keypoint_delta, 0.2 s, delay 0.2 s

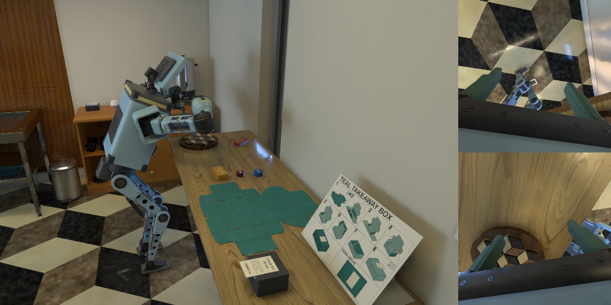R -183 735 1974, 0 100 1, -67 0 -74, 110. L -401 794 2489, 0 100 0, 94 0 -34, 110. Base. Camera 880, 0 40 92, 100 0 0

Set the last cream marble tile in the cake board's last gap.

R508502477500500499500499499 L500500500500500500500500500
